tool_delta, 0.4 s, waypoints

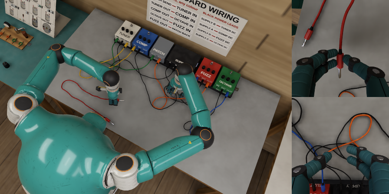R 205 1154 533, 0 100 0, -91 0 42, 28, tips 0 -26 146, 12 20 147, -12 20 147. L -116 1178 503, -1 100 0, 11 0 99, 8, tips 0 13 145, 12 -13 147, -12 -13 146. Base. Camera 2087, 4 91 40, 100 -4 0

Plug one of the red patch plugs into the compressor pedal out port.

R500500500500500500481t500514496i500490497m500490497 L479582500499500409492t500482491i500515493m500514494 B500500500
